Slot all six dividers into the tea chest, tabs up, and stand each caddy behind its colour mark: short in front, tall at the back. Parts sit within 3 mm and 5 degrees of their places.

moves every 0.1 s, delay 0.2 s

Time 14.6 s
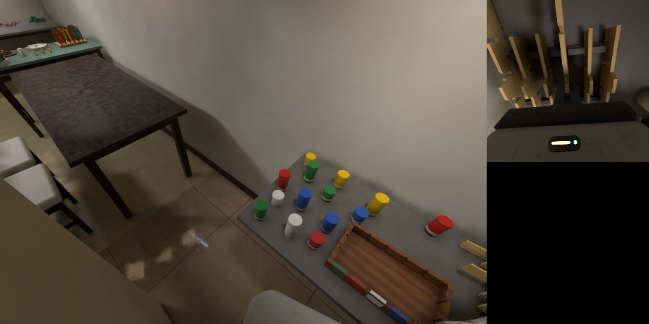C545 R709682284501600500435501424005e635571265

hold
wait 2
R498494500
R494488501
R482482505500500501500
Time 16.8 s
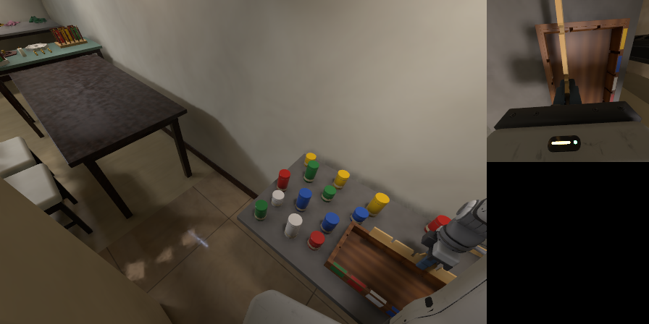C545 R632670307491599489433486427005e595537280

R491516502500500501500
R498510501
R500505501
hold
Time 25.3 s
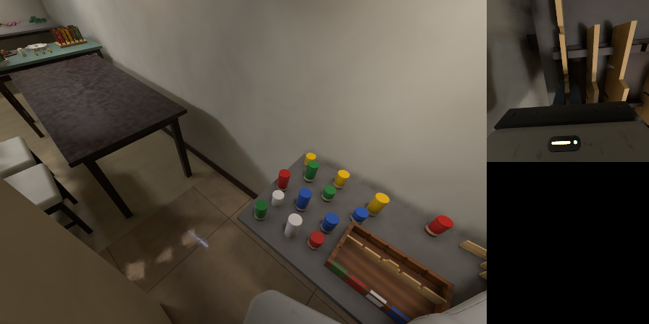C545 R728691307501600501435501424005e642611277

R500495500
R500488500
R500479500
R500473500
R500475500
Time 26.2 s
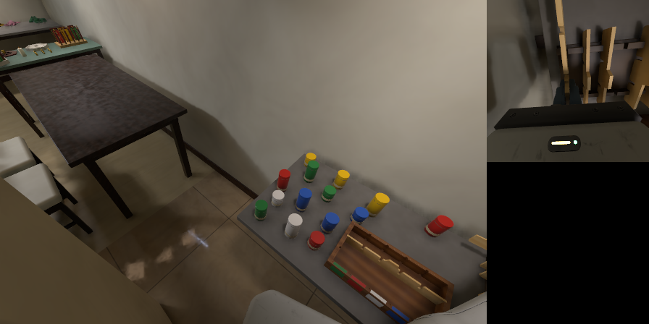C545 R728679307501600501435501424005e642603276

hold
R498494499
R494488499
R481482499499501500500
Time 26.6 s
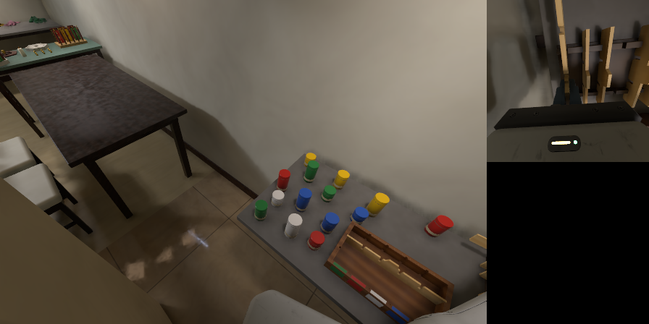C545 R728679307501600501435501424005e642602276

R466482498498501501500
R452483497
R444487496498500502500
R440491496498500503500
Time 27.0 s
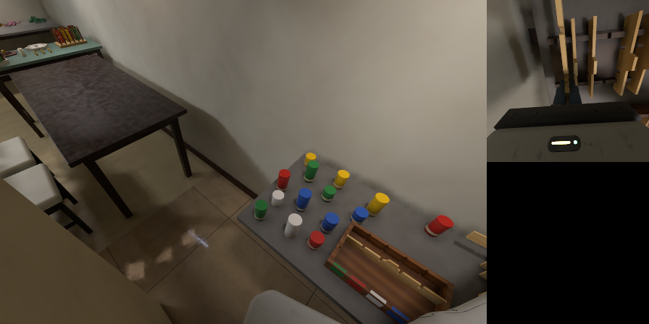C545 R718672306500600499434500425005e637586276

R439494496498501503500
R439495496498501503500
R440496496498501503500
R440498496498500503500
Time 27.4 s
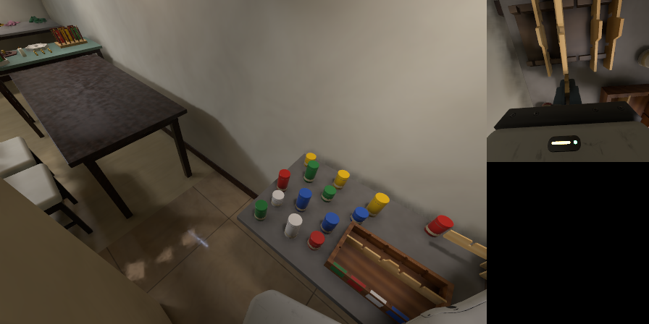C545 R694668305498600497434497425005e625561276

R440499496498500503500
R440499496498501502500
R441499496497501502500
R441500497
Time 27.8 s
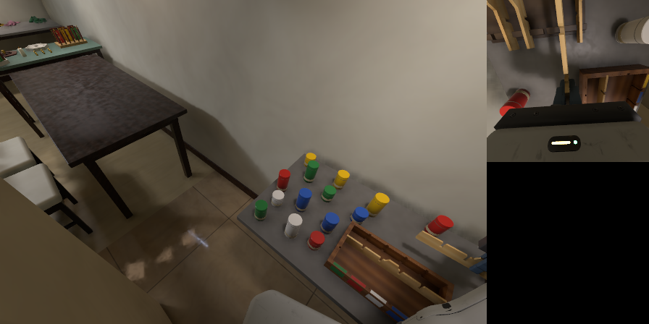C545 R669668303495600494434493425005e612547276

R441501497498501503500
R440503496498501503500
R441504496498500503500
R442506496498500502500
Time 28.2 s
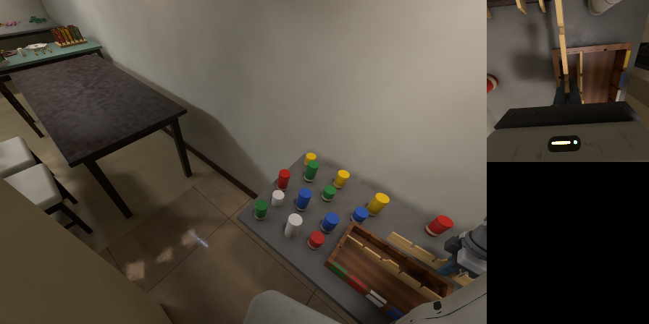C545 R644668302493599491433489427005e601538276

R443509497498501502500
R450514497
R460518498499500502500
R477518498
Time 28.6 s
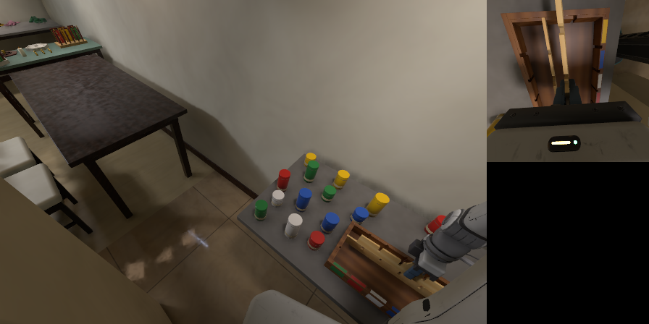C545 R620671300491599488433485427005e591533277

R490515499
R498510500
R500505500
hold
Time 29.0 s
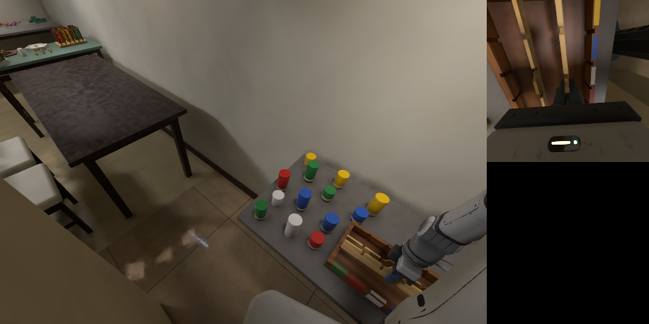C545 R611678300489599488433484427005e590535282

hold
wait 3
R500503500
R500505500500501500500
R500505500
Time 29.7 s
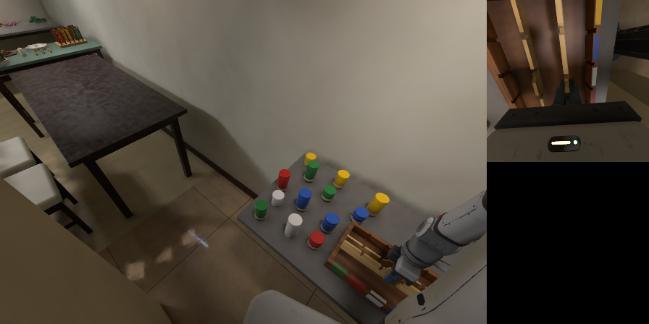C545 R611679300489599488433484427005e591536283

R501503501
R501502501
R502501502
R501502501503500497500
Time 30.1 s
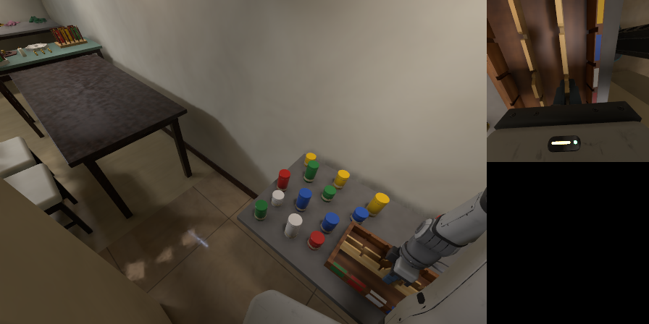C545 R612681300489599488433484428005e593537284

R500503500506500495500
R500504500508500492500
R500505500509500492500
R500503500506500494500
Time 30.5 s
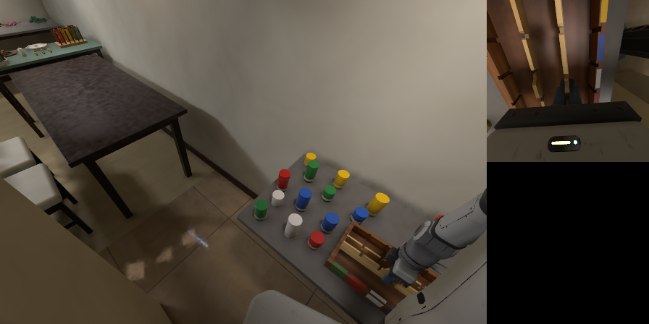C545 R612682300493599492432489427005e593537283

hold
hold
hold
R499506500
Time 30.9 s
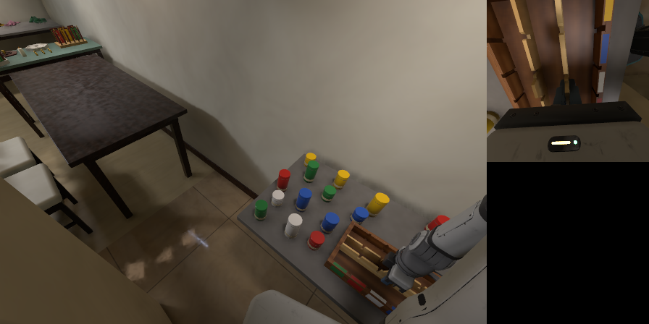C545 R612684300501600500432501427005e592536282

R499512500
R500516501
R500516500
R500511500
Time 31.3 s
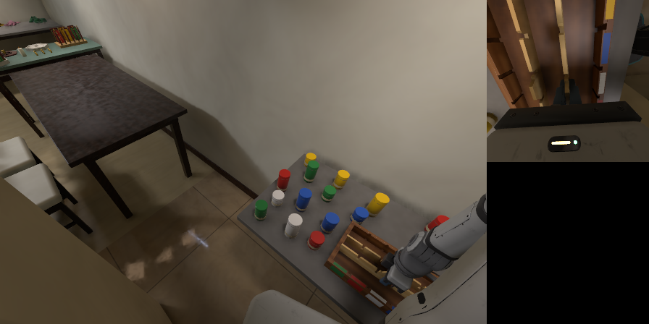C545 R612686300501600500432501427005e594537284

R500506500500500500517
hold
hold
hold
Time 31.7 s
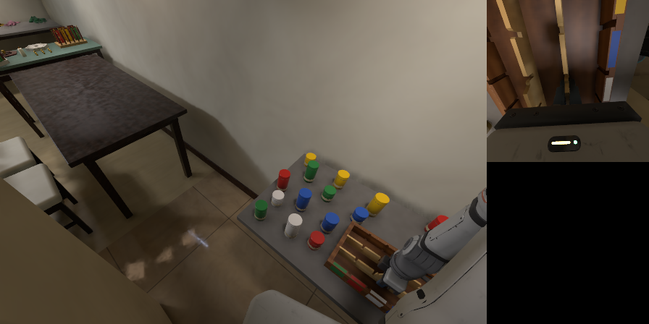C545 R612691300501600500432501427008e597541287

hold
hold
R500495499
R500488499
R500476500
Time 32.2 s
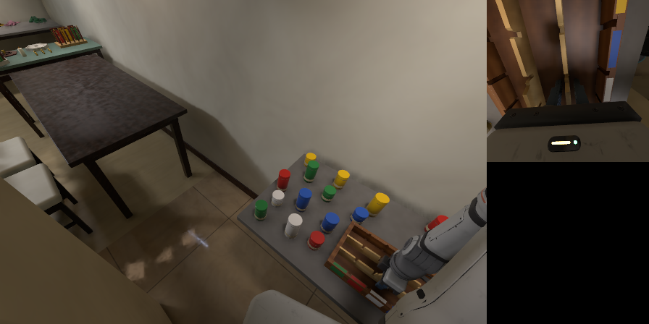C545 R612691300501600500432501427022e597541287

R501467500
R508464497
R517467493
R531474489
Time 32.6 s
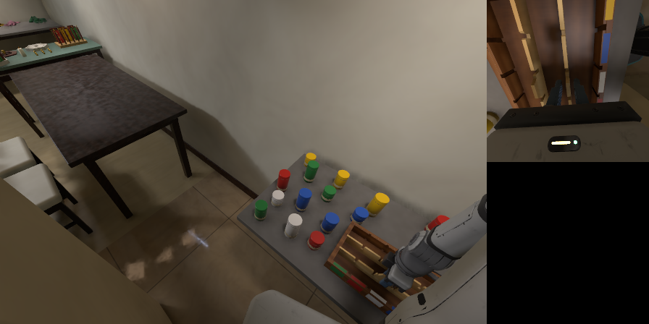C545 R612682300501600500432501427022e591535281

R542480485500499500500
R549486482
R551489481500499500500
R551492481
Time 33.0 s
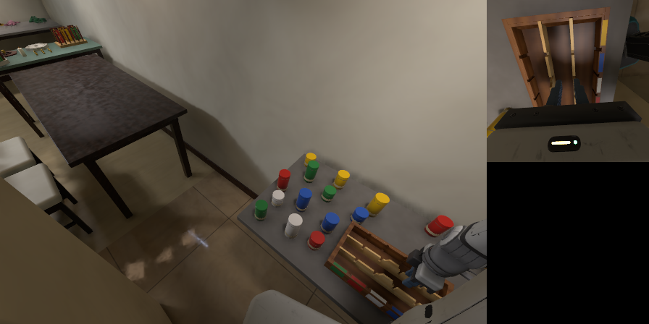C545 R624670296501600500432501427022e588529271

R551494481
R551495481
R551496481500499499500
R552497481
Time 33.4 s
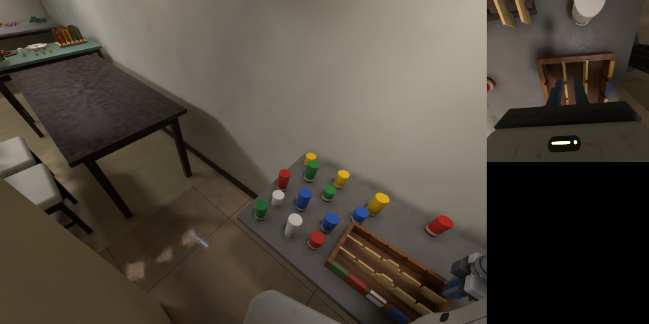C545 R645667288500600501433501426022e596532265

R552499480499499500500
R552500480
R551502481
R550505481500499499500
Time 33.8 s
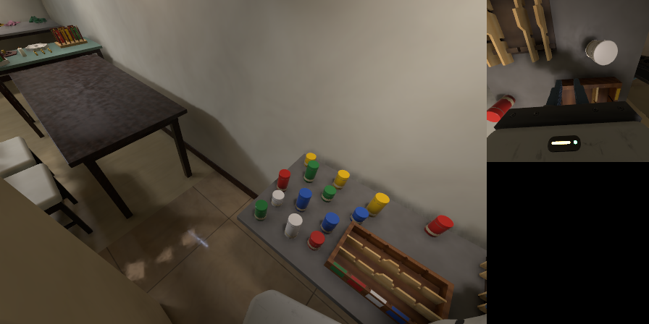C545 R667665280501600500434501425022e607538261

R548509482
R540515485
R529519490
R515518495
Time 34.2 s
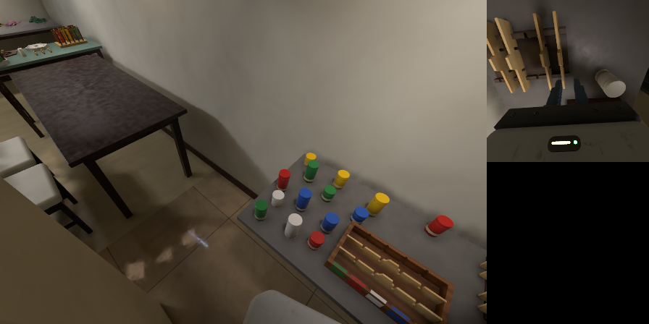C545 R688667272501600500435501424022e619548258

R506514498
R501508499
R500504500
hold
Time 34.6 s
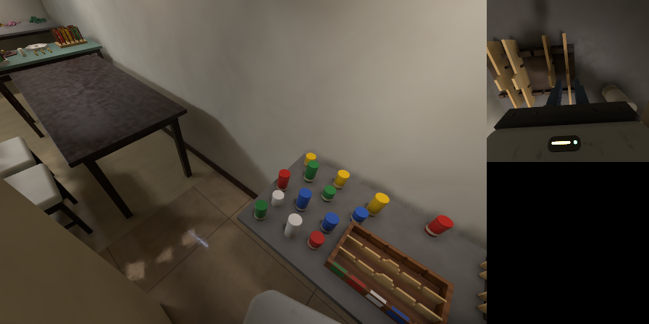C545 R696674269501600500435501424022e626555257

hold
hold
R499506500
R499514500
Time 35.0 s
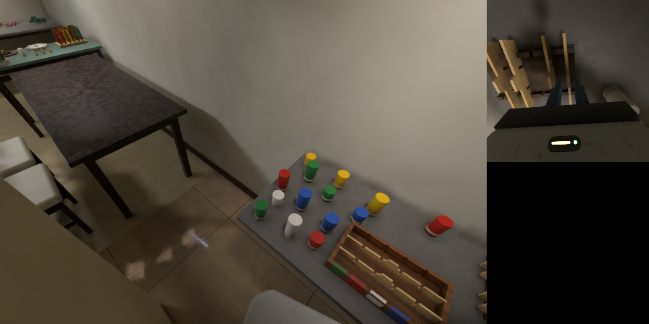C545 R696675269501600500435501424022e626556257

R499525500
R500532500
R500529500
R500520500500500500491
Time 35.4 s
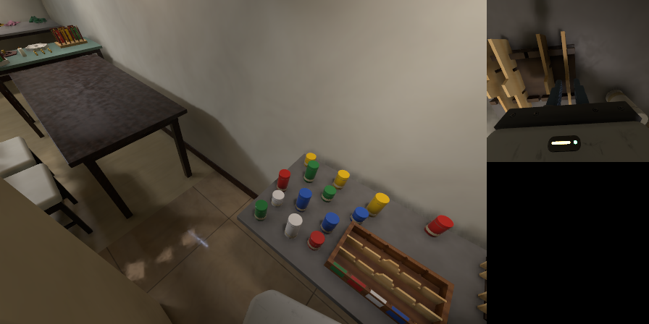C545 R696683269501600500435501424022e629559257

R500511500
R500505500
R500502500
hold
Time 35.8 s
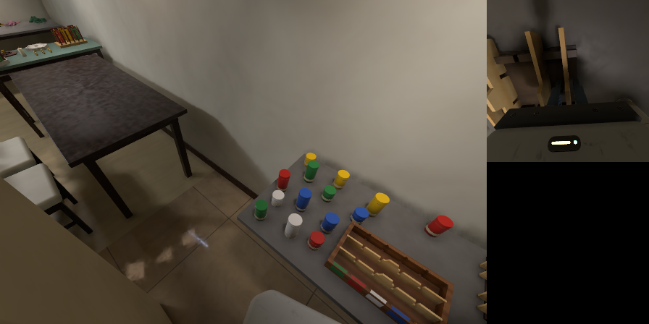C545 R696691269501600500435501424015e632564258

R500500500500500500487
hold
hold
hold
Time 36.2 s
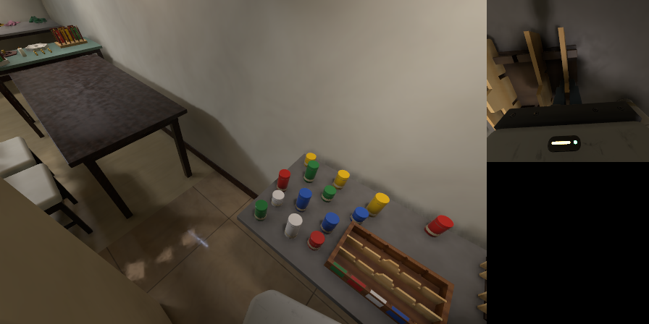C545 R696691269501600500435501424006e632565258

R500497500
R500492500
R500484500
R499475500
R500473500
